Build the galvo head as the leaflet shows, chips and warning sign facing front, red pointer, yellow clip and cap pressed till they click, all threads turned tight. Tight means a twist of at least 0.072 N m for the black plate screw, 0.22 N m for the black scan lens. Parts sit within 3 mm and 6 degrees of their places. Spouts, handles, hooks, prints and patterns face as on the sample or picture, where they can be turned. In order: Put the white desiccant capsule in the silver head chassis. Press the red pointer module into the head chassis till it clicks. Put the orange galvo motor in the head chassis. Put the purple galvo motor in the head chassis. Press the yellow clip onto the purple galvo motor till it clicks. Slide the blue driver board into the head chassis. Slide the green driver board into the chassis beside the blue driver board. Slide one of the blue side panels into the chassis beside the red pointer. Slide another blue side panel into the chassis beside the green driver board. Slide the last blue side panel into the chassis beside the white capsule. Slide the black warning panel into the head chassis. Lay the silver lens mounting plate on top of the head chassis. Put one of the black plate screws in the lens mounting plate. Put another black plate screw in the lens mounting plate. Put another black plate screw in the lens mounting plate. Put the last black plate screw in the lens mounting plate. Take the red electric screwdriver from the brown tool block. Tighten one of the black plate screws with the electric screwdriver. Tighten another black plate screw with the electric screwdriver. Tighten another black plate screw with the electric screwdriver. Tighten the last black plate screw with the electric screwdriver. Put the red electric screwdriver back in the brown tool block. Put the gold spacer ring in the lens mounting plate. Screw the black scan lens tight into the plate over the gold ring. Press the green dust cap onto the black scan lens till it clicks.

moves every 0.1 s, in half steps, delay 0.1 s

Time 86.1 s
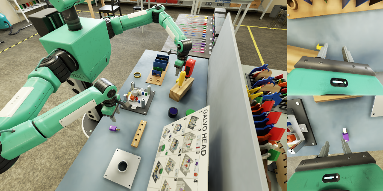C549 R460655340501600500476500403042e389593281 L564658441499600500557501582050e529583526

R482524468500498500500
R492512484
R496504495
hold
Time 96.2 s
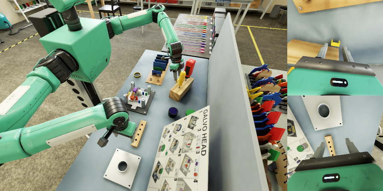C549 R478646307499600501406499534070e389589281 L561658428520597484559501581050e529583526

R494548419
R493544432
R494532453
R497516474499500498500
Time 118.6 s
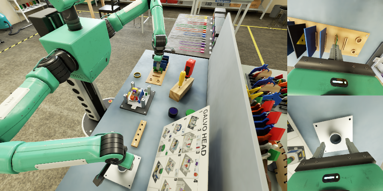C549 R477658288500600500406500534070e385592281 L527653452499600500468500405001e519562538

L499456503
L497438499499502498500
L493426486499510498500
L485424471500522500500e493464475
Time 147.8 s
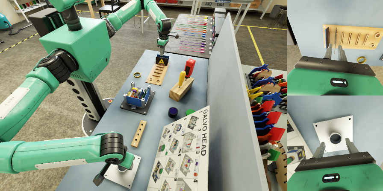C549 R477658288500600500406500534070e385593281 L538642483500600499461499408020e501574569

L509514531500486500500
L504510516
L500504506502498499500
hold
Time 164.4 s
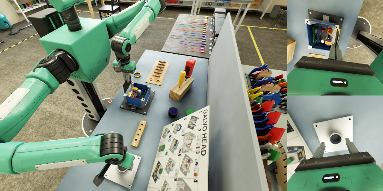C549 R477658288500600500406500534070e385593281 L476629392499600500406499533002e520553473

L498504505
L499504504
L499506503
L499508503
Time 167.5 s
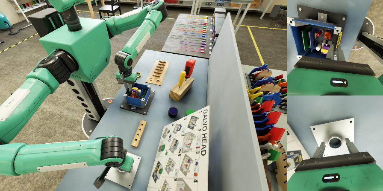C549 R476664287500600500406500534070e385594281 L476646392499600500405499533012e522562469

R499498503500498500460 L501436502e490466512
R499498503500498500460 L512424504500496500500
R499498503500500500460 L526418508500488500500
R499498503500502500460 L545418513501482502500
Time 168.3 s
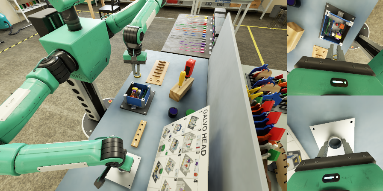C549 R476664287500600501406500533048e385594281 L495616396498600500400498508012e521550486

R500476506 L592476524500464500540e503496537
R502452518 L594482524500464500540
R503432533 L594482525499464498540
R507424555 L592484526499464498521
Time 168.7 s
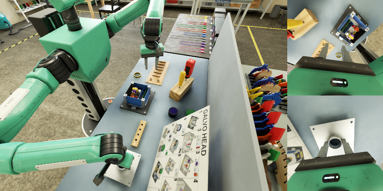C549 R477654292500600501406500533048e384592281 L519611401498600500403498477065e522550495

R510428575e523476500 L594482525502464499500
R511446590498500501500 L594482524502464499500
R512464598 L594484524499464498500
R514476603 L594482524499464498500e502502499
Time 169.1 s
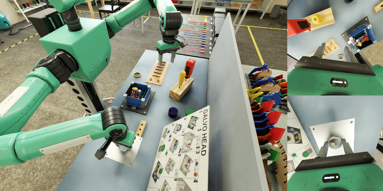C549 R480644312500600500406500533048e391588281 L540608406498600500413498451065e522551498

R513482606 L594482524502464499500e501500491
R512484604 L591482522501464497500
R514484603 L589486523499466498500
R515486605 L580494522499470498500
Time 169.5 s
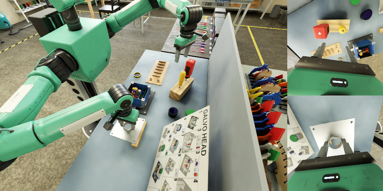C549 R483641331500600500406500533048e404584282 L558605410498600500426499432065e523552497

R515486605e581474519 L569502520499474498500
R514484603e584468525 L545506513502482499500
R514482603 L524508508502490499500
R514484603 L508504505499496498500
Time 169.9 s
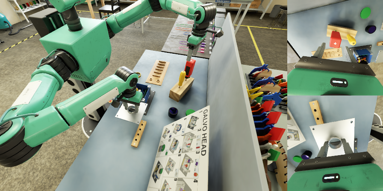C549 R486639354500600500406500533048e422578287 L569606412497600501437499422065e524554494

R514486603500500500500
R514486603e592474550
R513488602e587474553
R510496588e576484551
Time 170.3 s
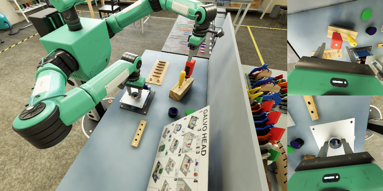C549 R490637379499600500406499533048e442572298 L570607412498600500437499422065e524554494

R509504571e563496545 L498500501
R506508547e544502533
R503508526e524502519
R500502511
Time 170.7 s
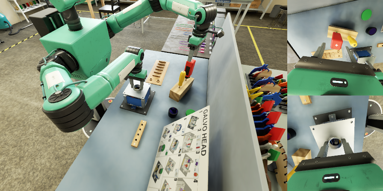C549 R492639387499600500406499533048e452571305 L570607412498600500437499422065e524555494

L496496501
hold
R498496501
hold
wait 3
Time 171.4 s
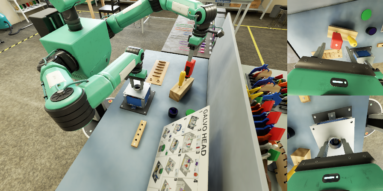C549 R492639388500600500406499533048e452571305 L570607412498600500437499422065e524555494

R496496499 L496498499
hold
R498496501
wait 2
R498500501
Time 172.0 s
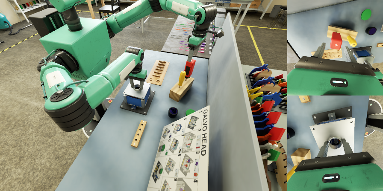C549 R492639387500600500406499533048e452572305 L570607412498600500437499422065e524555494

R498504501502498499500
R498506501
R500504500
R498504501
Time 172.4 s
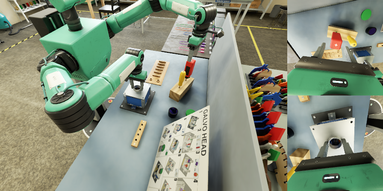C549 R492641387500600501405499532048e452573304 L569607412498600500437499422065e524555494

R498504501
R498504501
R498504501
hold
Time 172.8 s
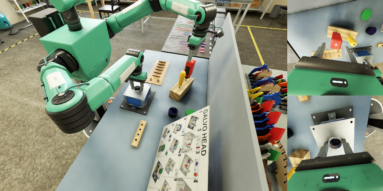C549 R491642387500600501405500532048e452574304 L569607412498600500437499422065e524555494

R498502501
hold
hold
R498502501500500500510
hold
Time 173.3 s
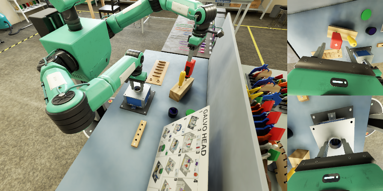C549 R491642387500600501405500532051e452574304 L569607412498600500437499422065e524555494

hold
hold
R499494503
R499484503
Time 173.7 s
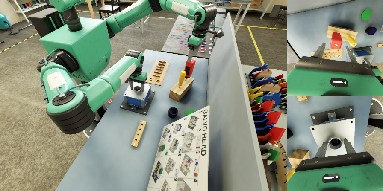C549 R492642387500600502405499532058e452574304 L569607412498600500437499422065e524555494

R498476501
R498470501
R500472494
R500484483
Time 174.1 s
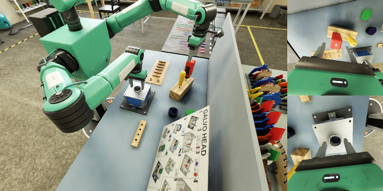C549 R492637386500600501405500532058e451572304 L569607412498600500437499422065e524555494

R502496465
R507502442
R509506424e451514465
R510512411
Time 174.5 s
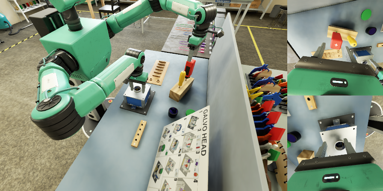C549 R493637375500600502405499532058e442574297 L570607412498600500437499422065e524555494

R511520407498500501464
R513532406
R513544412
R512554417e457528475
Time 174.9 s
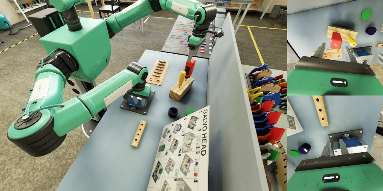C549 R496646352499600501405499532022e430580290 L569607412498600500437499422065e524555494

R509554424499502498500
R507550438
R505540456
R503526473
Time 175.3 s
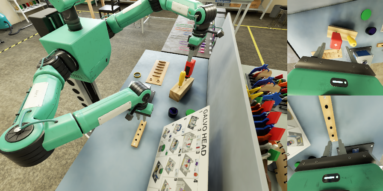C549 R498656340500600501406499533022e424586286 L569607412498600500437499422065e524555494

R502512489
hold
hold
hold
hold
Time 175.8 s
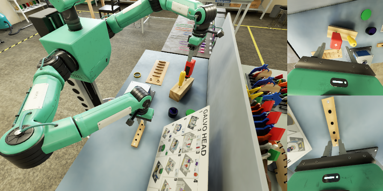C549 R498658338500600501406500533022e423587286 L569607412498600500437499422065e524555494

hold
hold
hold
R499498504
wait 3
R496506501
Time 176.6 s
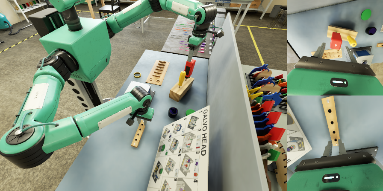C549 R498658339500600501406500533022e423587286 L569607412498600500437499422065e524555494

R496514501
R496516501
R496516501
hold
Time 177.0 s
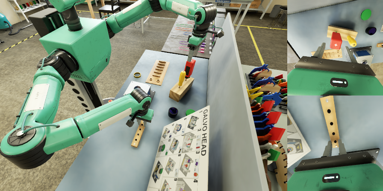C549 R498662339500600501406500533022e423588286 L569607412498600500437499422065e524555494

R498502501
hold
R499498503498500501478
hold
R499498503500500500500
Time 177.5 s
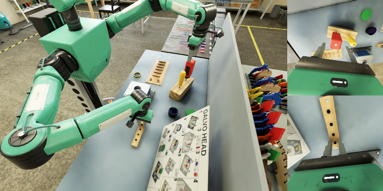C549 R498662338500600500406500533010e424588286 L569607412498600500437499422065e524555494

hold
R498492501
R499484503
R499472503
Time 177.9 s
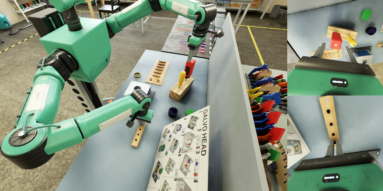C549 R498661338500600500406500533008e423588286 L569607412498600500437499422065e524555494

R498458505
R499452515
R501456532
R502456552e536474517
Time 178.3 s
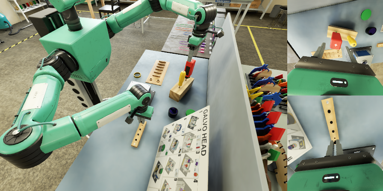C549 R498653340500600501406500533008e424585287 L569607412498600500437499422065e524555494

R504450571e549468525
R505448583e555468529
R505446590e558468532
R504454582e557472535
